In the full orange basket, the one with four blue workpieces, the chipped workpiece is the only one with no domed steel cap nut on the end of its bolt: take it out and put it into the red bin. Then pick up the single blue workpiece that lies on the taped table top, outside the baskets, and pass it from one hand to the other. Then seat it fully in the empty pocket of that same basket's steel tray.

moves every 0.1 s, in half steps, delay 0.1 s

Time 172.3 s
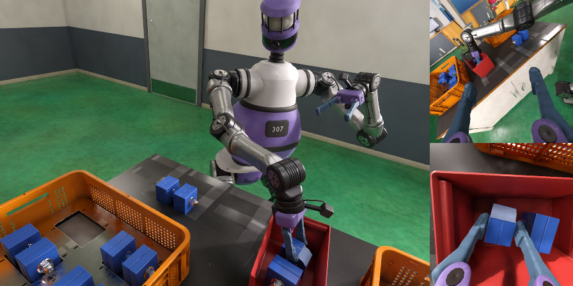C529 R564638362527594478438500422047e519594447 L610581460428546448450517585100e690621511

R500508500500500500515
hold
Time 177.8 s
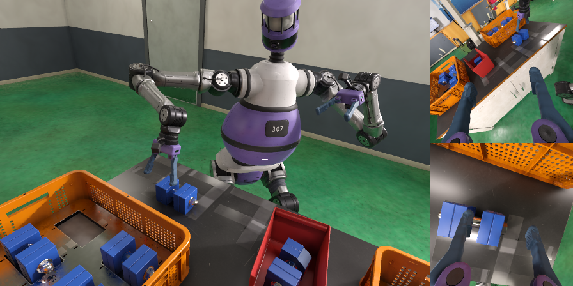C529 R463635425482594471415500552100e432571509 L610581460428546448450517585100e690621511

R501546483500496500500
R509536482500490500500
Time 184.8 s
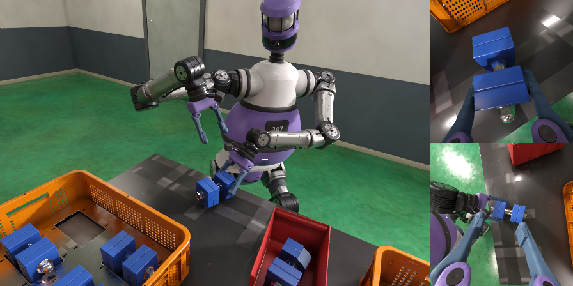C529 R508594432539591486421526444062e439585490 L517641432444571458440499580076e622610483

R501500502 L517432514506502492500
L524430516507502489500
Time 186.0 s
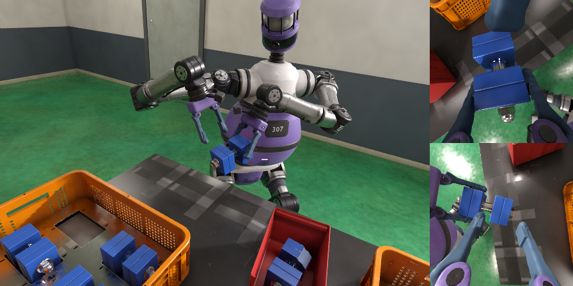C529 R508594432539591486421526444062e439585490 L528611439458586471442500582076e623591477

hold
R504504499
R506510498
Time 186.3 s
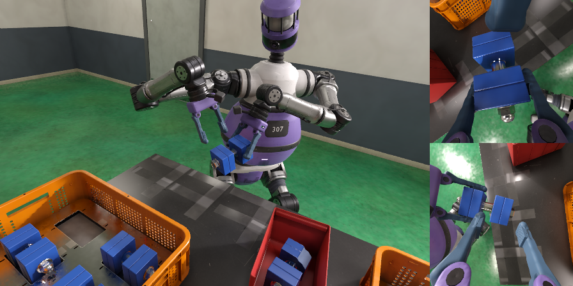C529 R508594432539591486421526444062e439585490 L528611439458586471442500582076e623591477

R510518497
R511526496
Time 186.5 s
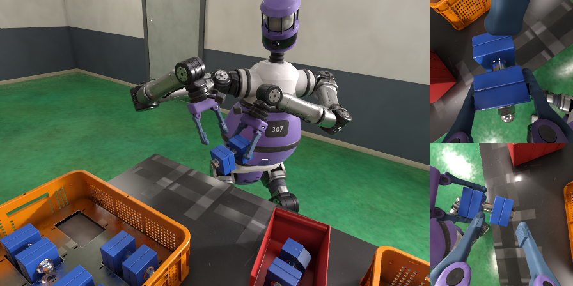C529 R508595432539591486421526444062e439585490 L528611439458586471442500582076e623591477

R513532496
R515536495
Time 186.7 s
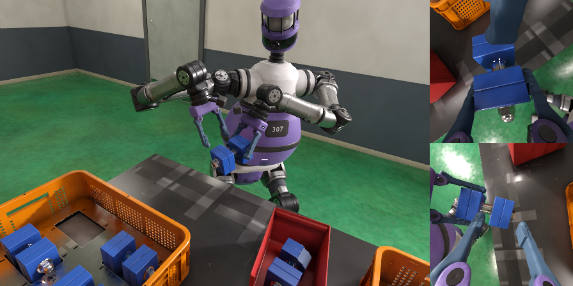C529 R510599431539591486421526444062e439586490 L528611439458586471442500582076e623591477

R517534495501500502500
R515532495
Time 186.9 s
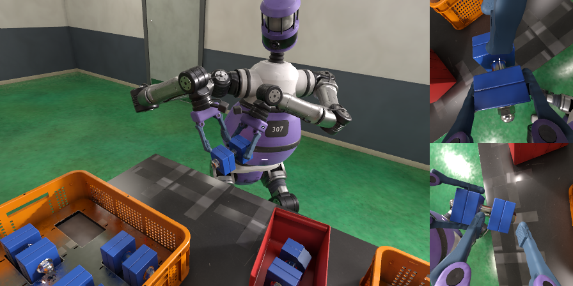C529 R511602431539591486421526444062e439587490 L528611439458586471442500582076e623591477

R511524496
R506518498
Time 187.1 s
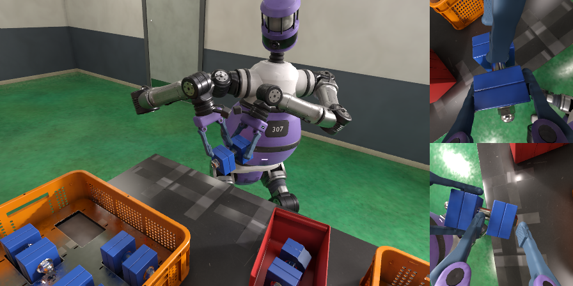C529 R514606430539591487421525444062e440588489 L528611439458586471442500582076e623591477

R504512499
R504506499
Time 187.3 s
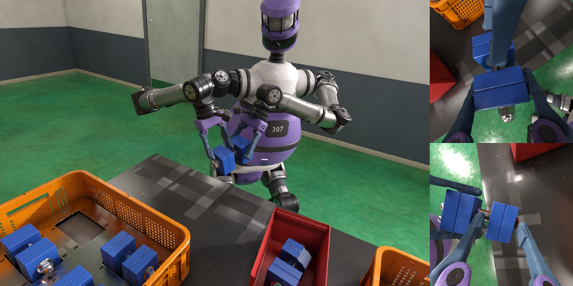C529 R514607430538591486421525444062e440589489 L528611439458586471442500582076e623591477

hold
hold
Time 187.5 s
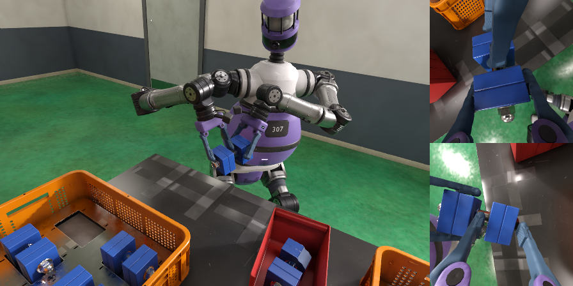C529 R514608430538591486421525444062e440589489 L528611439458586471442500582076e623591477

R500500500500502500460
R500500500500502500460
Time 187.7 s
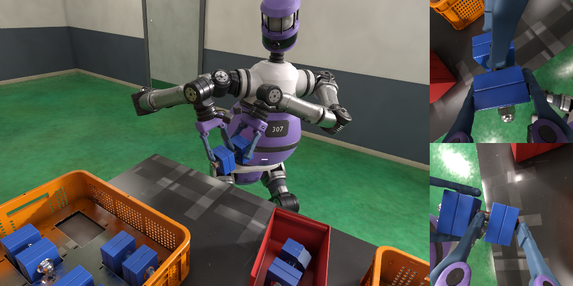C529 R514608430538591486421525444062e440589489 L528611439458586471442500582076e623591477

R500500500500500500460
R500500500500500500460
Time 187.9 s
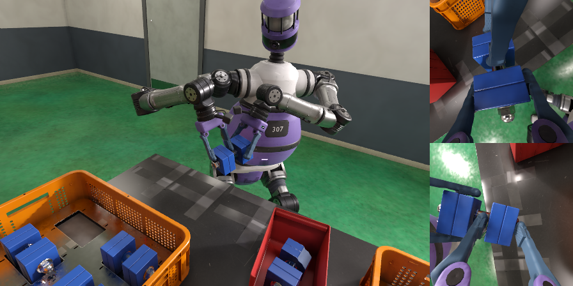C529 R514608430538591486420525445047e440589489 L528611439458586471442500582076e623591477

R500498500500500500490
R500498500500500500490
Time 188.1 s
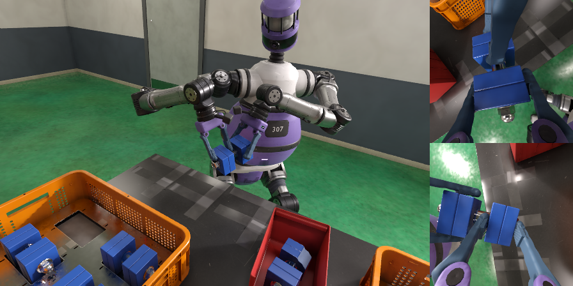C529 R514608430538591486420525445047e440589489 L528611439458586471442500582076e623591477

R500500500500500500490
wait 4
L501498502498500501524
hold
hold
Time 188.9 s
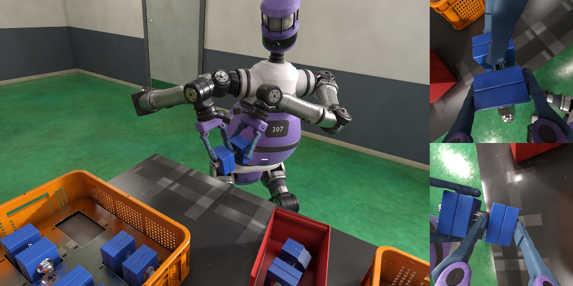C529 R514609430539591486420525445047e440589489 L528611439458586470442500582076e623591477

L500498500
R501494502 L502502499500500500500
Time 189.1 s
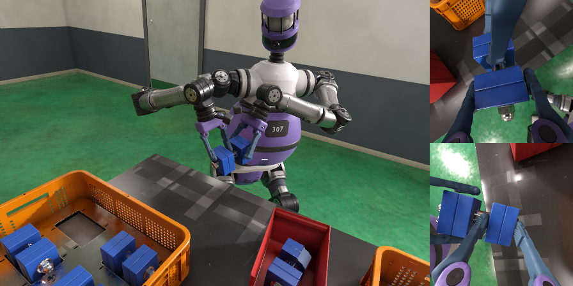C529 R514609430538592486420525445047e440589489 L528611439458586470442500582092e623591477

hold
R497494499 L503496501
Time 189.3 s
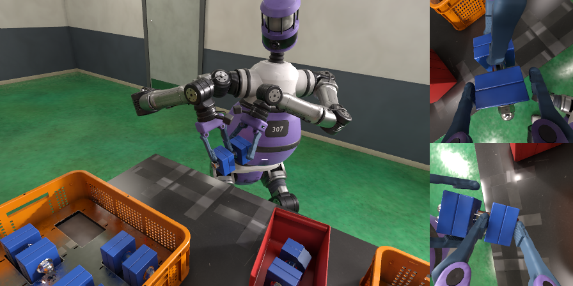C529 R514609430538592486420524445047e440589489 L528611439458586470442500582100e623591477

R497492497 L506488505
R492488494 L513478509e515478493
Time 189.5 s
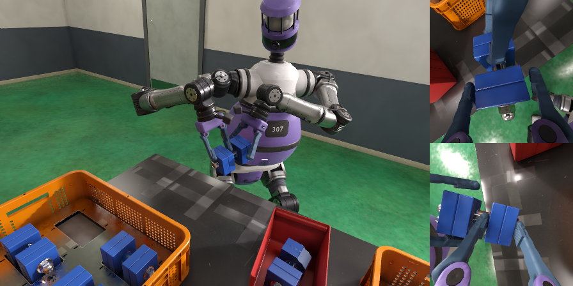C529 R514609429538592486420524445047e440589489 L528610439458586470442500582100e624591477

R484486490 L523468512e527472492
R472482485499504498500 L536464516e537480493
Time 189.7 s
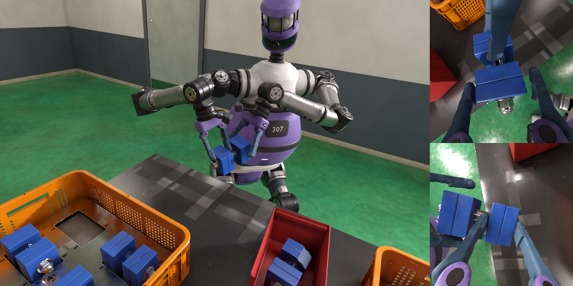C529 R513608429538592486420525445047e440589489 L529608440458586470442500582100e625589476

R457478482500508500500 L553462521
R441478478501514502500 L566462525
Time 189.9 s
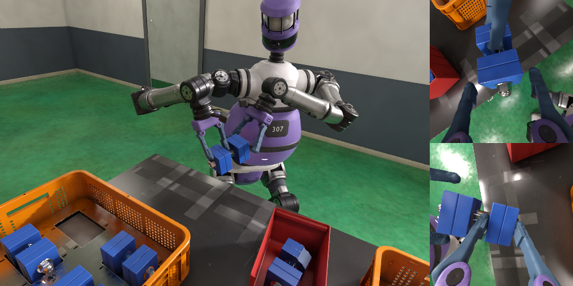C529 R510606427538591485420524446047e440588489 L533604442458585470442500582100e629587476

R429484474501520504500 L579470526
R416488472501526504500 L585480524
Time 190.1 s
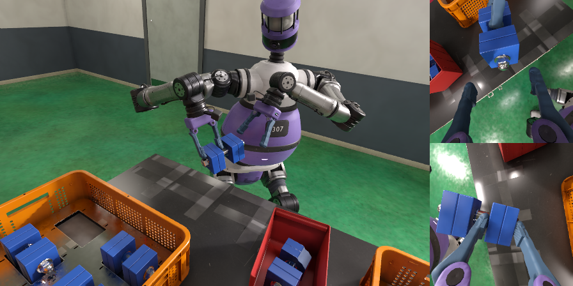C529 R504604425536592483417524450047e438586491 L540600445458585470442500582100e636586475

R407488470499530504500 L589486523
R401488470500532506500 L580492521
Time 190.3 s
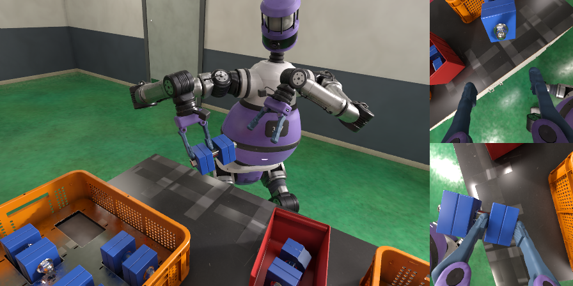C529 R495603421532593480412522458047e437584494 L550598447458585470442500582100e644587475

R398490469500534508500 L566496517
R398492469500534506500 L549496510
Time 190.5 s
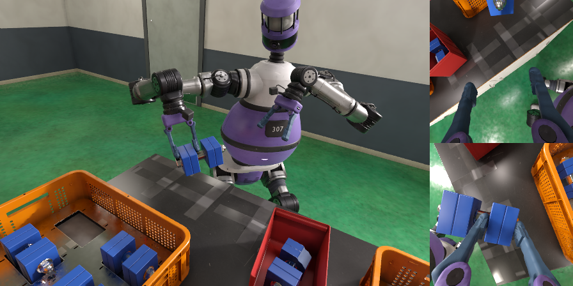C529 R484602418527593477407519469047e435581497 L559597450457585470442500582100e652588476

R399490471500534506500 L531496507
R399490471500534506500 L518498505
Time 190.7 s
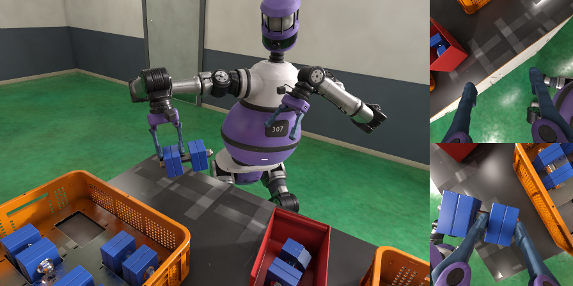C529 R472602414521594473403517482047e435580499 L565596451457585470442500582100e657588477

R398490469498534507500
R398490469498534507500
